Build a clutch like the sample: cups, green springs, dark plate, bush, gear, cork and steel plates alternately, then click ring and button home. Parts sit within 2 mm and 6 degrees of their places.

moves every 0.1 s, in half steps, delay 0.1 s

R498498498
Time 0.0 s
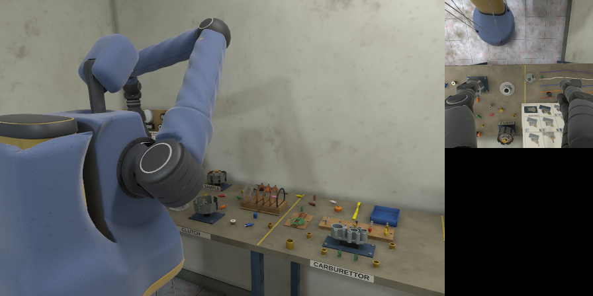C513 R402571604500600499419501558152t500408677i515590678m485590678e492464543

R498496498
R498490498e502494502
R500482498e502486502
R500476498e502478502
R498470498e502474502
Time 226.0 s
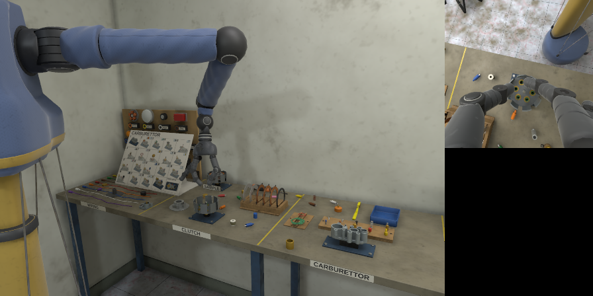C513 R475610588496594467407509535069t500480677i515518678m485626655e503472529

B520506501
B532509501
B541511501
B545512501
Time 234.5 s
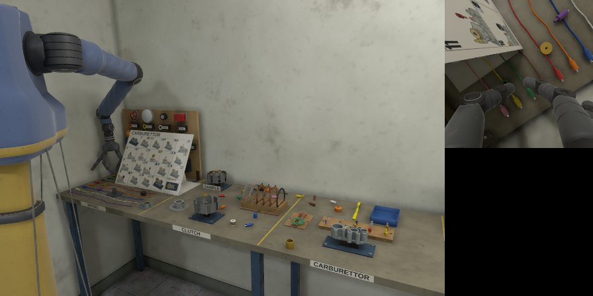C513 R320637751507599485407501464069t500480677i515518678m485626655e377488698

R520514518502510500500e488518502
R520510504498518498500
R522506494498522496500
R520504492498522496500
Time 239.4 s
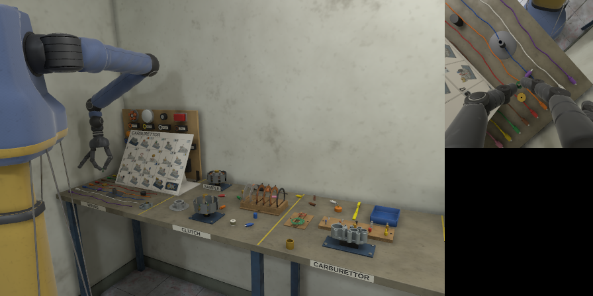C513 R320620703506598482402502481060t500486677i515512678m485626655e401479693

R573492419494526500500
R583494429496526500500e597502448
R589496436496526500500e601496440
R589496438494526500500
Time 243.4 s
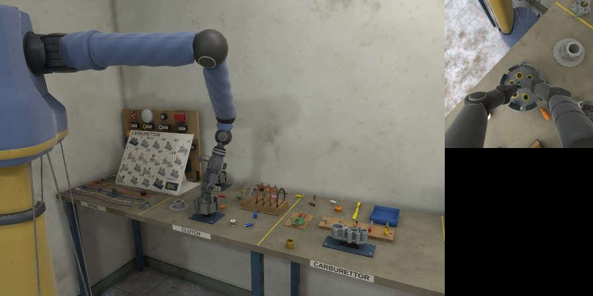C513 R475625593467593485484511598060t500486677i515512678m485626655e487474524

hold
hold
hold
R482502492
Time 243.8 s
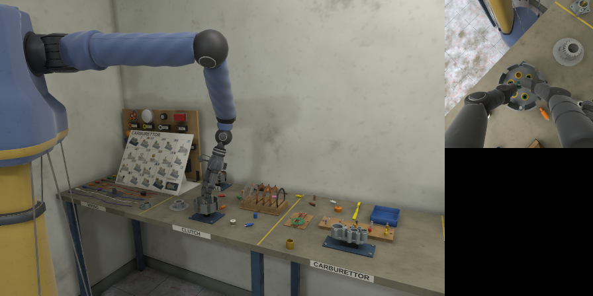C513 R475625593467593485484511598060t500486677i515512678m485626655e487474524

R466508485
R468518487
R480524494
R492526498
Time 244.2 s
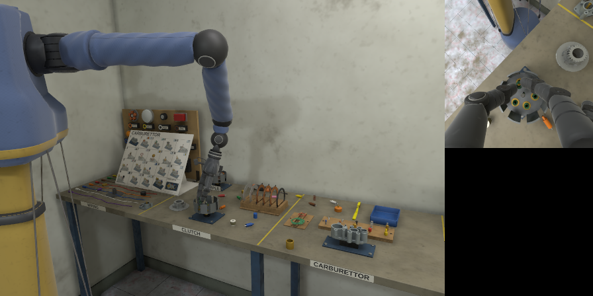C513 R470628591467593484484511598060t500486677i515512678m485626655e487474524

R498524498
R498518500e505492528
R496512500e507488532
R496506500e507488530
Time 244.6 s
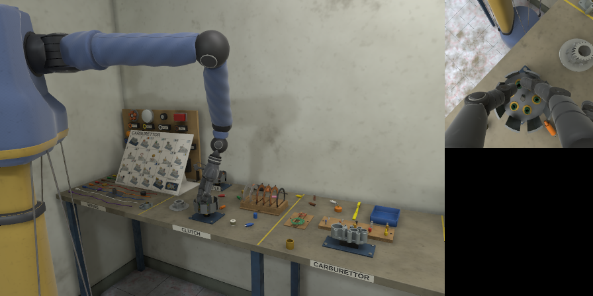C513 R470634591467593485484511598060t500486677i515512678m485626655e488474528

R498502500e506488526
R498502500e508490526
R500502500e506490526
Re508490524
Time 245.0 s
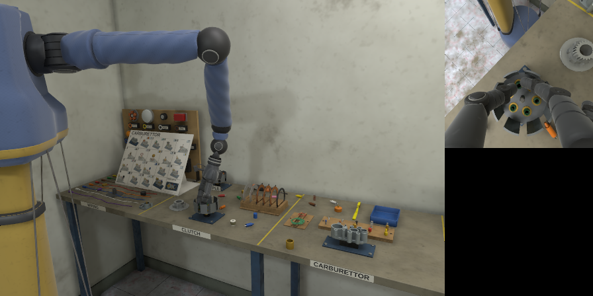C513 R470635591467593484484511598060t500486677i515512678m485626655e489471533

R498500500
R496502500e506494522
R496502500e505490528
R498500498
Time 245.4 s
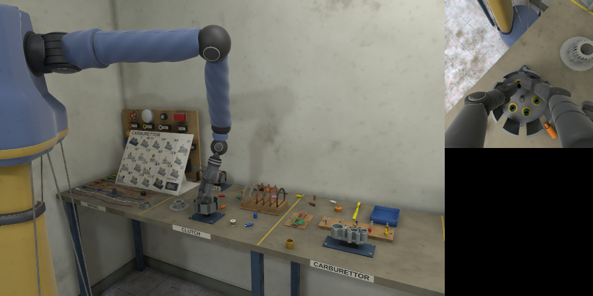C513 R470636591467593484484511598060t500486677i515512678m485626655e490469536

hold
hold
hold
hold
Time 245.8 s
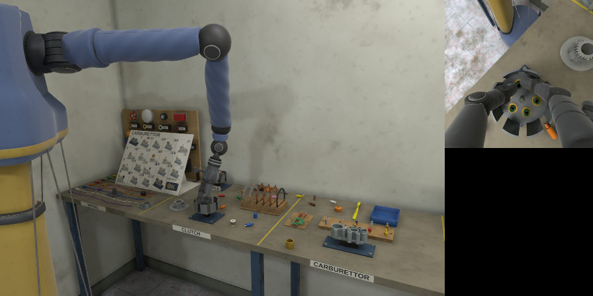C513 R470636591467593485484511598060t500486677i515512678m485626655e490468538

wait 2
R498496496
hold
R498498498
hold
Rt500492500i500506500
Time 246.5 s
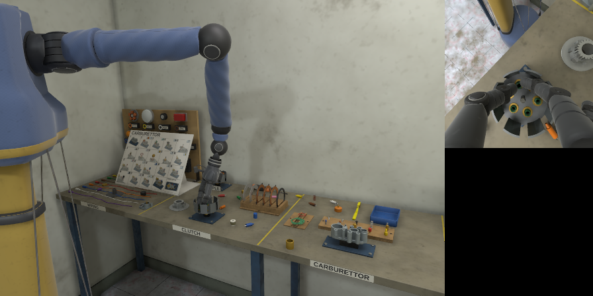C513 R470636591467593485484511598060t500486677i515512678m485626655e490468537

Rt500493499i500506499
Rt500494498
Rt500496499i500506500
Rt500499501i500503501
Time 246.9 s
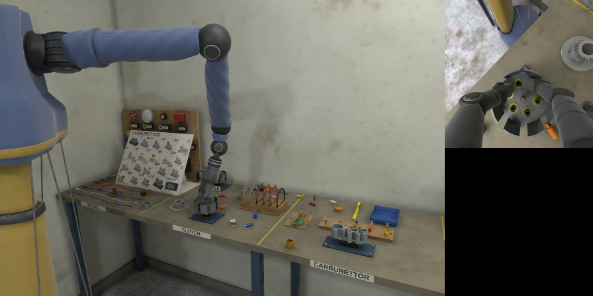C513 R470636591467593485484511598069t500480676i515516677m485626655e490468537

Rt500501501i500501501
Rt500503502
Ri500500501
Rt500501500
hold
Ri500500499
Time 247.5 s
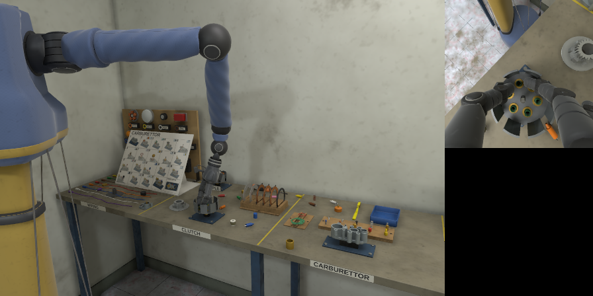C513 R470636591467593485484511598069t500481677i515518678m485626655e490468537

Rt500499500
hold
R498492500t500493500i500507500m500466521
R498464500t500493500m500452523
R494434500m500459517
R486416506502496500500m500477505e489480454
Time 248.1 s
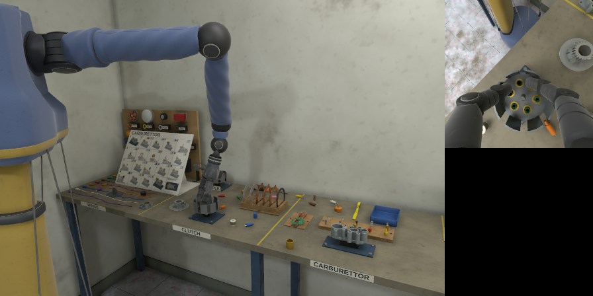C513 R470631591467593485484511598060t500474677i515523678m485590676e490467535

R474418514502492500500m500486501e491488462
R453448529504482500500i500501500m500487500
R435482545506470500500m500488500
R423502557506464500500m500488500
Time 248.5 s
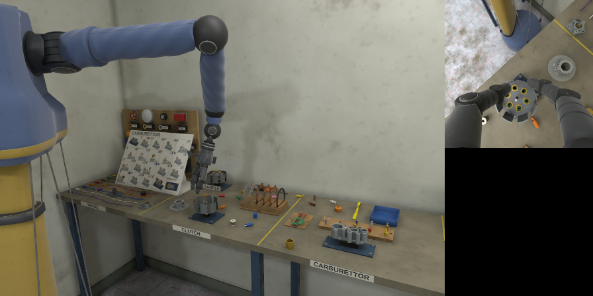C513 R463618595469594485474507596051t500473677i515525678m485569678e488464527

R421508559506464498500m500487500
R419510559506464498500m500487500
R419508557508464500500m500488500e513526580
R417508555508464500500m500488500e508528584
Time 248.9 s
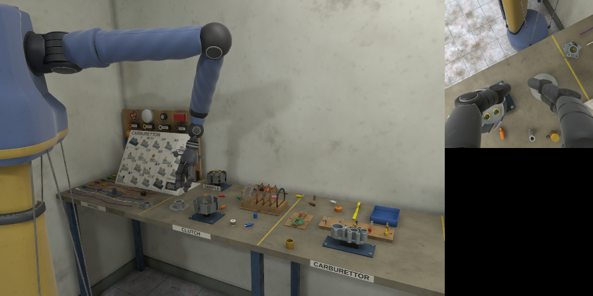C513 R446620607475595481449504586044t500473677i515526678m485554678e491466543

R417508555508464498500m500488500e504526590
R417508555508464498500m500488500
R417508555508466500500m500488500
R419508555508466500500m500488500
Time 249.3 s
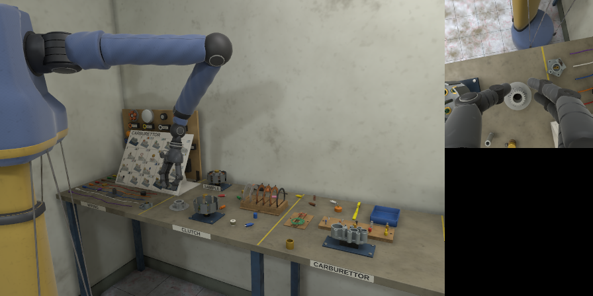C513 R428623620481596481428499569037t500473677i515526678m485540678e492472563

R417508555510464500500m500488500
R419508553510464498500t500502499i500498499m500500499
R417508553508464498500t500506498i500495499m500499499
R417508555508466500500t500499500i500501500m500496500
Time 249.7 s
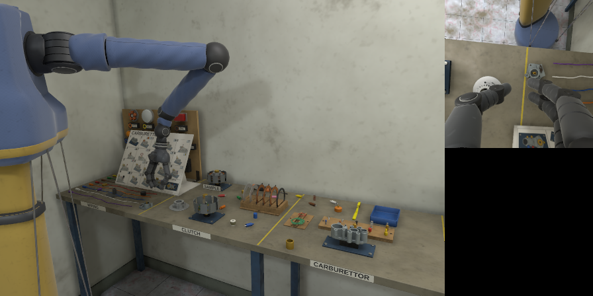C513 R411625631487598482412496547031t500474676i515525678m485531677e490478586

R419508555508466500500i500502501e470526603
R419508553508464498500e464522609
R417508553510464498500i500501500e458522607
R417508553508466500500e454522601
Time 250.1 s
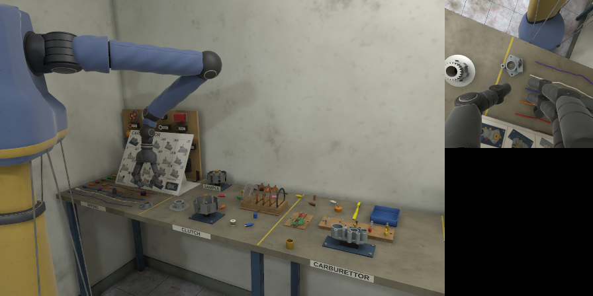C513 R394628644492599485402495521030t500473677i515525678m485526678e482484611

R419506553508466500500
R419506553510464498500
R417508551508464498500
R417508553508466498500
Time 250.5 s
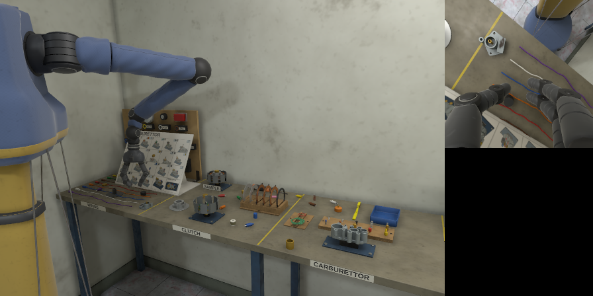C513 R376630655496599489400495494030t500473677i515525678m485526678e470490634

R417508553508466500500e437516583
R419508553508464500500e433510581
R419506553510464498500
R419506553510466498500
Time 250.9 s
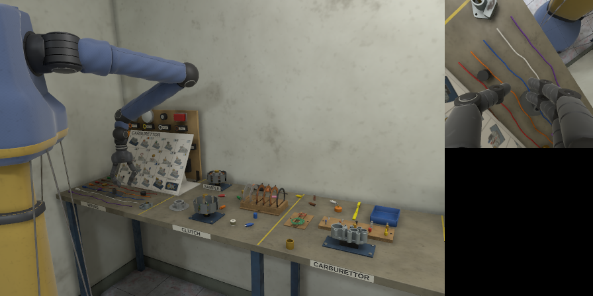C513 R359633668498600494406496467030t500473677i515525678m485526678e455494654

R421508549508466498500
R433506541508470500500
R447504531506478500500
R472500515504488500500
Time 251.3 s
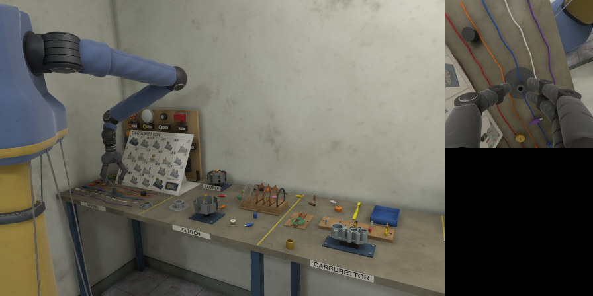C513 R343635678500600499416499446030t500473677i515525678m485526678e439497668

hold
hold
hold
R502514500e498502500
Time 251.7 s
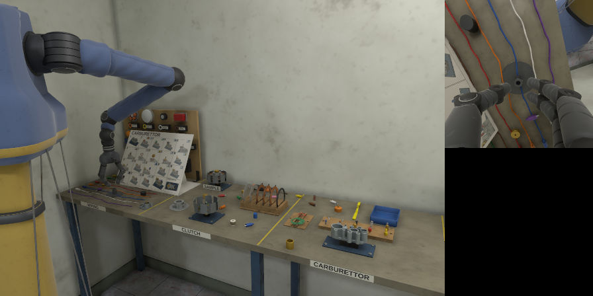C513 R341635679500600500418500443030t500473677i515525678m485526678e436498670

R504528502e498510498
R502528502
R502522500
R500518498
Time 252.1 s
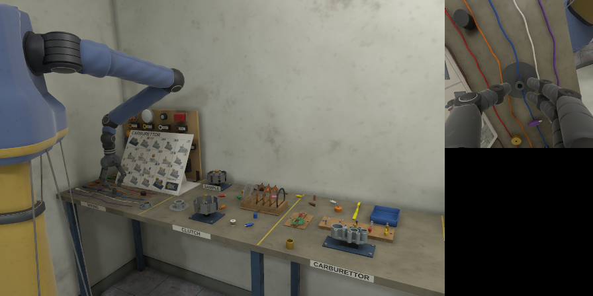C513 R342641680500600500418500443030t500473677i515525678m485526678e435500671

R500516498
R498514498
R498514498
R498508498
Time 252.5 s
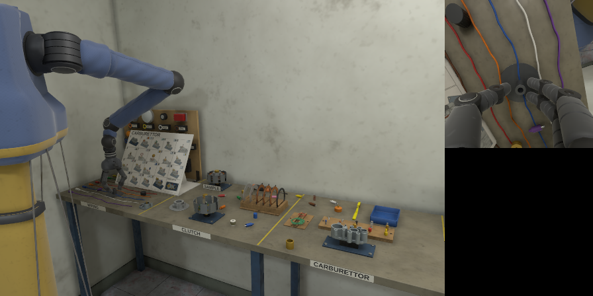C513 R342645680500600500418500443030t500473677i515525678m485526678e435502670

hold
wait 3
Rt500505500i500495500m500496500
hold
Rt500505500i500495500m500496500
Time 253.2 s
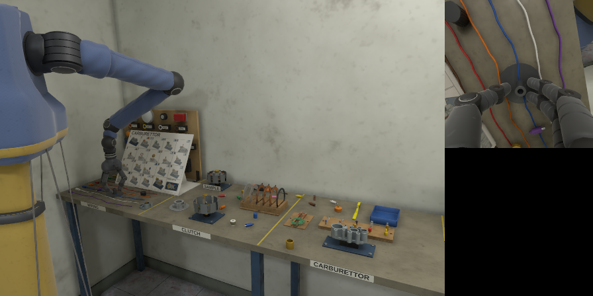C513 R342646680500600500418500443029t500474677i515525678m485525678e434503670

Rt500505500i500495500m500496500
Rt500505500i500495500m500496500
Rt500505500i500495500m500496500
Rt500505500i500495500m500496500
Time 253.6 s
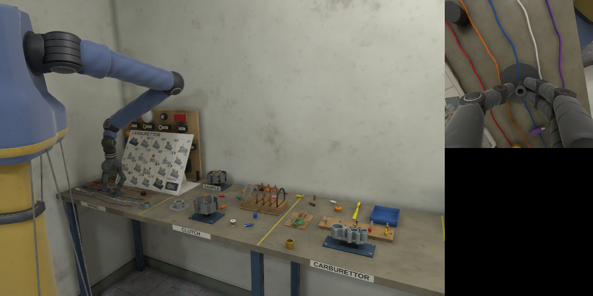C513 R342646680500600500418500443016t500481677i515518678m485520678e434503670

Rt500499500i500495500m500496500
Rt500499500i500500499m500496501
Rt500505498i500497498m500498499
Rt500512496i500494498m500496498
Rt500516494i500490497m500493496
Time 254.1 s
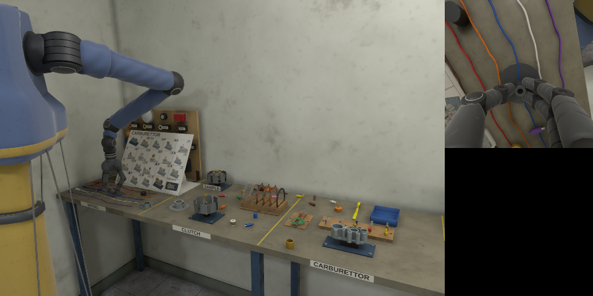C513 R342646680500600500418500443011t500482677i515515678m485516678e434503670

Rt500511495i500492497m500494497
Rt500510496m500493497
hold
Ri500492497
hold
R498480498t500511496i500491497m500492497
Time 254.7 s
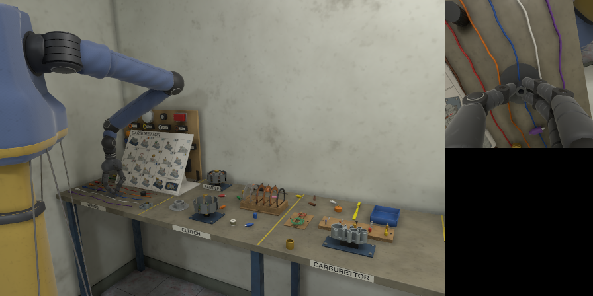C513 R342646680500600500418500443009t500484676i515515678m485517678e434503670

R498450498
R506426492
R522412484t500512495i500490496m500491497e538444483
R545428469t500513494i500488495m500490496
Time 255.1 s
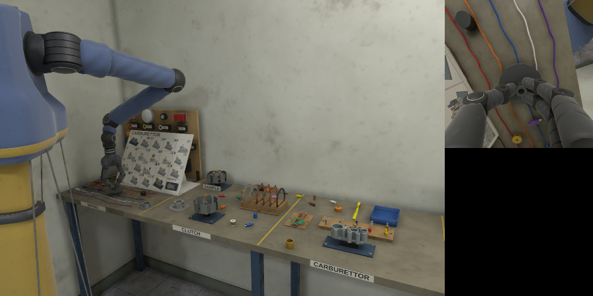C513 R343637680499600501418500443009t500484676i515515678m485517678e437499669

R569458455t500514494m500489496
R585482446
R589488444i500488496e580482415
R589488444e576478411
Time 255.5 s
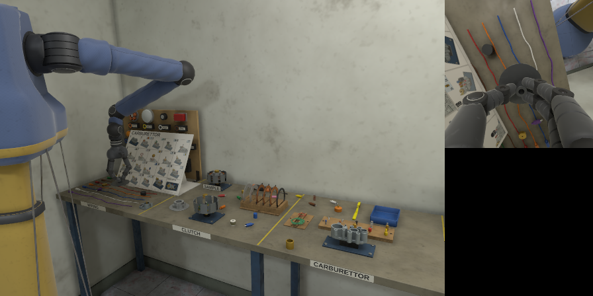C513 R357627671499600501418500443009t500485676i515515678m485517678e452491657

R587486446
R585486446
R587486444
R589486444
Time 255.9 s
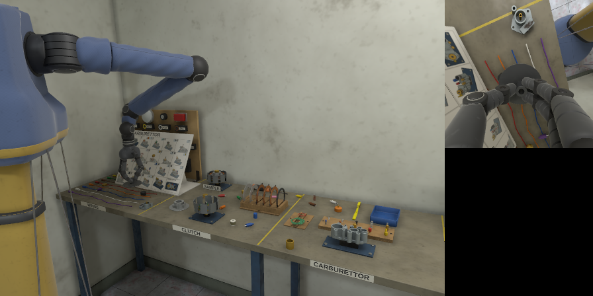C513 R376625660499600501418500443009t500485676i515515678m485517678e469487637

R589488444
R589488444498500498500e552476379
R587486444e546472377
R585486444
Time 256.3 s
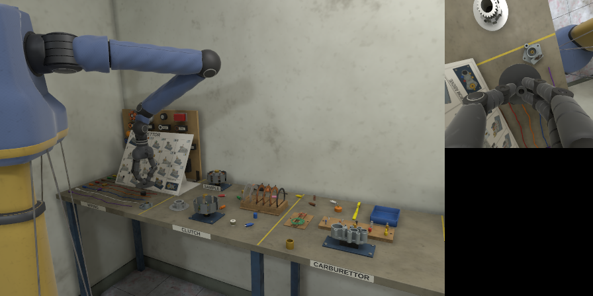C513 R396623648499600500418500443009t500485676i515515678m485517678e483482611

R587486444
R589486444
R589486444
R589488444
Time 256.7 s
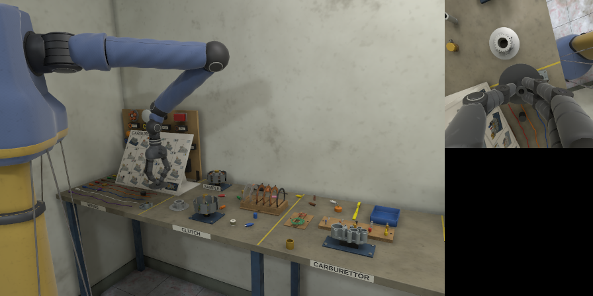C513 R416620636499600500418500443009t500485676i515515678m485517678e491477582

R587488444e502480368
R587486444500500498500e498484370
R587486444e494482378
R587486442e490480388
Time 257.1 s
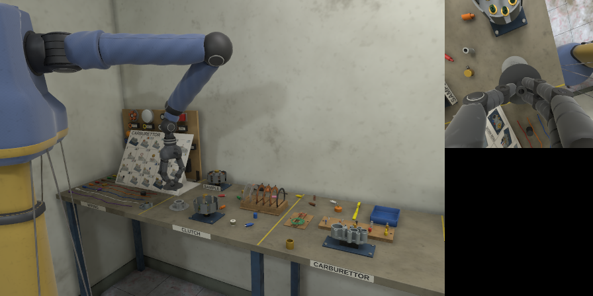C513 R436618624499600500418500443009t500485676i515515678m485517678e492472553

R587486444e486482396
R587488446e482484406
R585492446
R565506457
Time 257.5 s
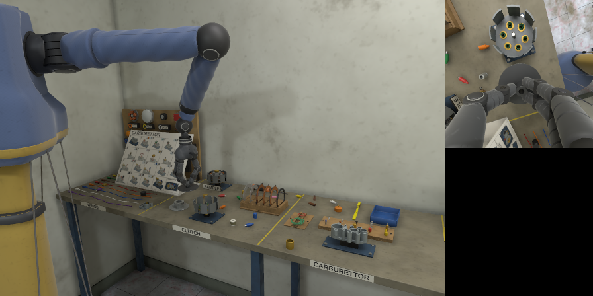C513 R455616613500600500418500443009t500485676i515515678m485517678e489468530

R536528477
R514532492e504508512
hold
hold
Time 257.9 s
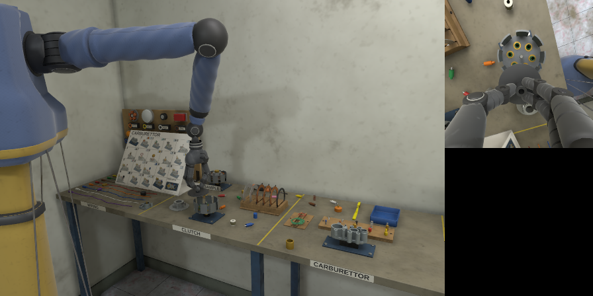C513 R465621606500600500418500443009t500485676i515515678m485517678e487466525

hold
R496496498
hold
hold
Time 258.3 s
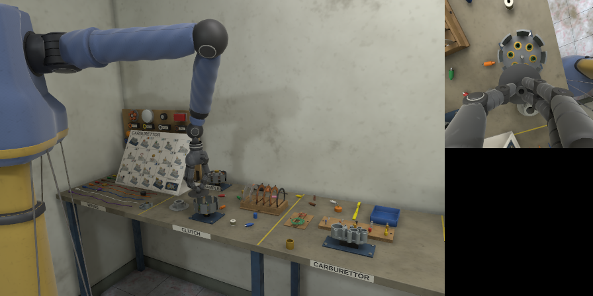C513 R465622607500600500418500443009t500485676i515515678m485517678e487467525

R496498500
hold
hold
hold
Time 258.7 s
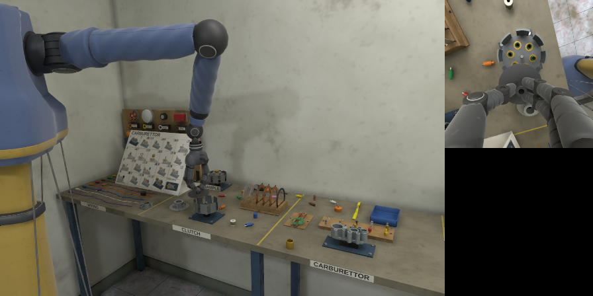C513 R465622607500600500418500443009t500485676i515515678m485517678e488467525

R508496482
R521496466
R525496458t500513495i500488495e489494464
R525496462e489496466
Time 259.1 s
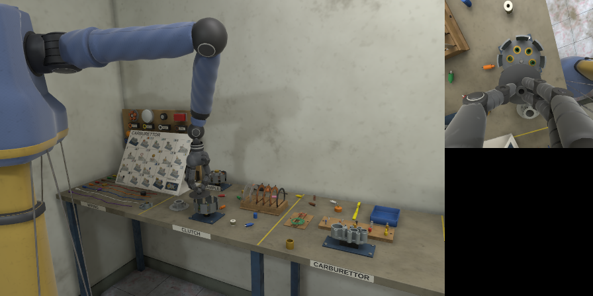C513 R467622603500600500418500443009t500485676i515515678m485517678e487465522

R525496462e489494468
R523498464e490494474
R514502476e494496484
R508506488e500502500
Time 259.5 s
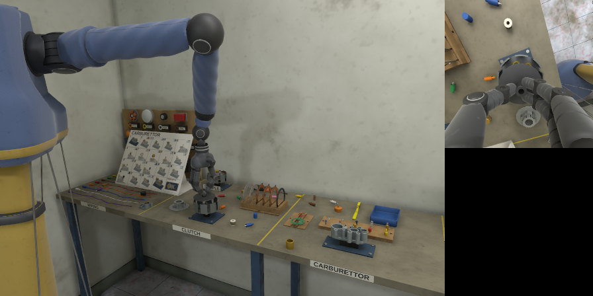C513 R473622595500600500418500443009t500484676i515515678m485516678e484464514

R502508496e504506510
R500508500e504506510
R498506500e504508510
R496504500
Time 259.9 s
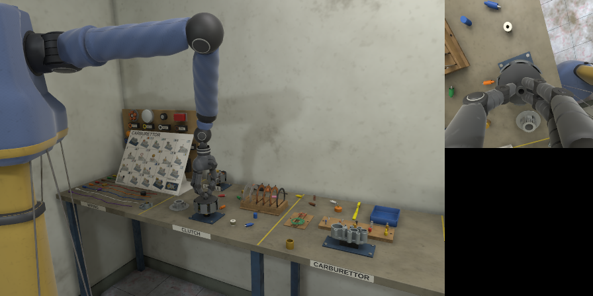C513 R474625594500600501418500443009t500484676i515515678m485516678e484464514

R496502500
R498502500
R498500500
hold
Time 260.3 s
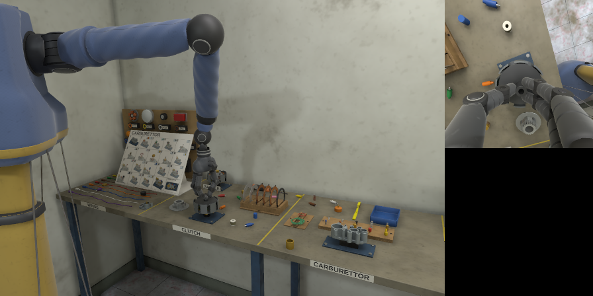C513 R474626593500600500418500443009t500484676i515515678m485516678e484464515

hold
hold
R498504500
R498510500
R498512500
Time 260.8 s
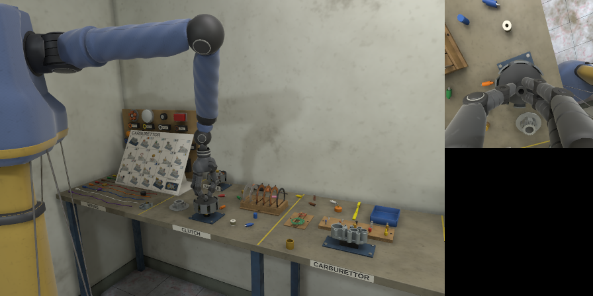C513 R474627594500600501418500443009t500484676i515515678m485516678e485465516

R498512500
R498510500
R498506500
hold
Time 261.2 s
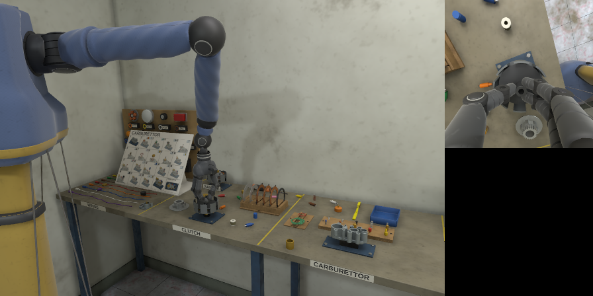C513 R474631594500600501418500443009t500484676i515515678m485516678e485466518

hold
hold
hold
R498498500t500510496i500491496m500492497
Rt500503499i500497499m500497499
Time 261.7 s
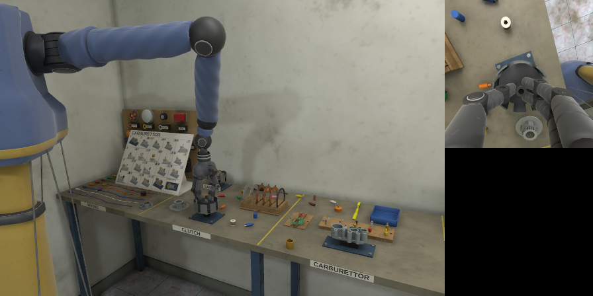C513 R474631594500600501418500443009t500484676i515515678m485516678e486466518

Rt500499500i500501500m500501500
R498494500t500498500i500502500m500502500
R498490500t500497500i500503500m500503500e500508498
R498484500t500496500i500504500m500504500
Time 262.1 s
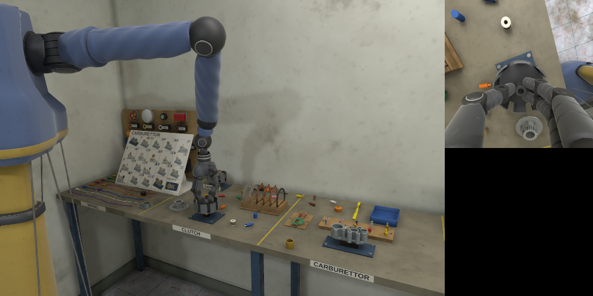C513 R474631594500600500418500443014t500482677i515517678m485518678e486466519

R498480498t500494500i500507500m500507500
R498476498i500505500m500504500
R498468500
R498464502
